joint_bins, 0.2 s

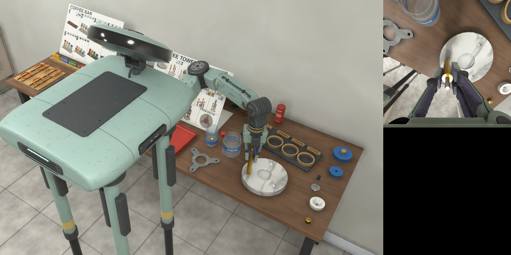R joints -10 96 76 125 -103 -98 31, 453 -304 133, 0 0 -100, 53 -85 0, 18. Torso joints 606. Base. Camera -608 -697 1253, 63 40 -66, 55 -83 2

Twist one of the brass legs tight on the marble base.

129 124 126 128 130 124 219 27 128 128 128 128
